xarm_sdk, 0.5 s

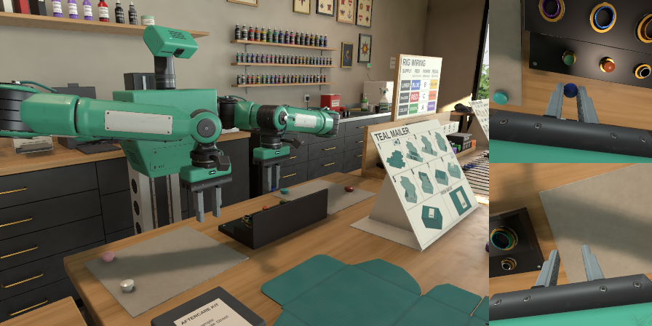R 563 -160 953, -1 0 -100, 2 -100 0, 35. L 484 121 944, 0 0 -100, 2 -100 0, 21. Base. Camera 1181 -541 1250, -76 61 -24, 63 78 -2
right.set_servo_cartesian([563.2, -159.7, 952.6, -179.8, 0.4, 1.0])
right.set_gripper_position(267)
left.set_servo_cartesian([483.6, 120.7, 944.0, -180.0, 0.0, 1.2])
left.set_gripper_position(159)
base.move(0.0, 0.0, 0.0)

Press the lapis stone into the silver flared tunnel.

right.set_servo_cartesian([581.7, -283.0, 951.6, -180.0, 0.5, 0.9])
left.set_servo_cartesian([515.8, 9.7, 947.9, -180.2, -0.2, 1.1])
left.set_gripper_position(0)
